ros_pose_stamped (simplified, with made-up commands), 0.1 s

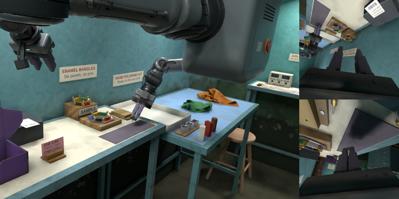R 387 -87 45, -8 72 -69, -86 -40 -32, 7. L 449 304 289, 37 -63 -68, 86 50 0, 34. Base. Camera -237 770 436, 52 -81 -28, -82 -56 9
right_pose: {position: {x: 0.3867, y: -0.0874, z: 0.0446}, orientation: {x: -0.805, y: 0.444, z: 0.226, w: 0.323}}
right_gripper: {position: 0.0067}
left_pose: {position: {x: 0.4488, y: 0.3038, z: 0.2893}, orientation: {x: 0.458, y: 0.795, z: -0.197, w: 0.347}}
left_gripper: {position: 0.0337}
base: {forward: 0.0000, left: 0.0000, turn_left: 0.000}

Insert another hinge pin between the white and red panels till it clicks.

right_pose: {position: {x: 0.3982, y: -0.0789, z: 0.0515}, orientation: {x: -0.863, y: 0.352, z: 0.128, w: 0.340}}
right_gripper: {position: 0.0003}
left_pose: {position: {x: 0.4488, y: 0.3037, z: 0.2893}, orientation: {x: 0.458, y: 0.795, z: -0.197, w: 0.347}}
base: {forward: -0.0001, left: 0.0001, turn_left: 0.000}
